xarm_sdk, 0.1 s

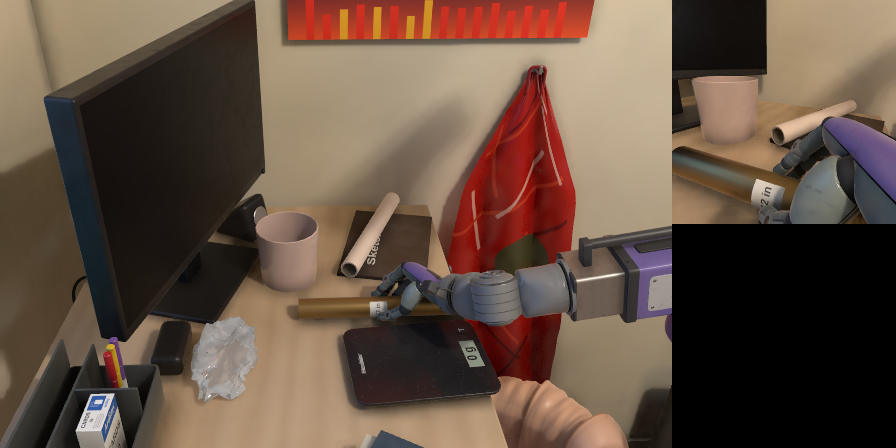R 190 676 24, 15 67 -73, 96 7 26, 30, tips 16 23 122, 21 68 123, 4 68 123, -12 63 120, -27 64 108. Camera -685 787 699, 86 -3 -51, -3 -100 0
arm.set_servo_cartesian([189.6, 676.4, 23.8, 160.4, -39.0, 107.0])
arm.set_gripper_position(274)
arm.move_thumb(15.6, 22.7, 122.1)
arm.move_index(21.2, 67.8, 123.2)
arm.move_middle(4.1, 67.7, 122.9)
arm.move_ring(-12.4, 62.8, 120.0)
arm.move_little(-27.4, 64.2, 107.7)

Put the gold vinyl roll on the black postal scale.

arm.set_servo_cartesian([189.5, 676.4, 23.4, 160.4, -39.0, 107.0])
arm.set_gripper_position(130)
arm.move_thumb(16.4, 41.9, 116.7)
arm.move_index(20.2, 55.8, 120.2)
arm.move_middle(4.1, 63.3, 121.5)
arm.move_ring(-12.4, 59.8, 119.0)
arm.move_little(-27.3, 63.1, 107.7)
